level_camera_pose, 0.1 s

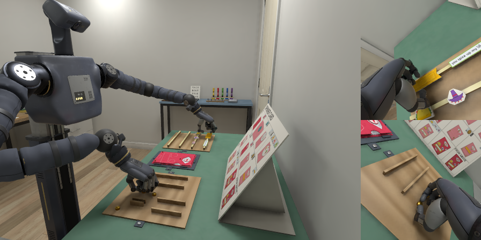R -129 411 630, 0 100 0, 100 0 0, 2, tips 18 34 106, 18 58 108, 7 44 69, -10 40 62, -21 39 55. L 150 384 1183, 2 100 -1, -97 2 25, 19, tips 17 -24 106, 17 -71 107, 6 -43 74, -10 -41 66, -22 -39 60. Camera 412, 0 24 97, 100 2 0
R468603408500600500600500500002t500500500i500500500m500500500r500500500l500500500 L537596546502600499403502525019t500500500i500500500m500500500r500500500l500500500

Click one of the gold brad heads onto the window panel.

R468598408500600500600500499000t501504499i501496499m500500499r500501499l500500499
